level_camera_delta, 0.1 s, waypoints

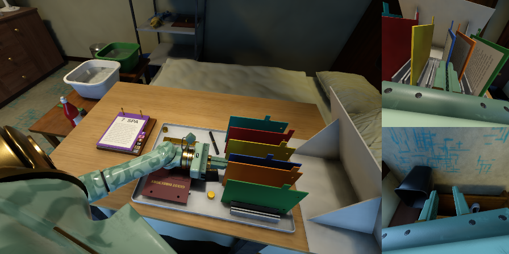R 313 905 -397, 38 91 -18, 4 18 98, 30. L 125 486 302, 98 0 -18, -18 0 -98, 2. Base. Head 39 46. Camera 1361, 0 72 70, 100 0 0

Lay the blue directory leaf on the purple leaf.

R500500500501500499500 L491461502500500500498 B500500500 E495501
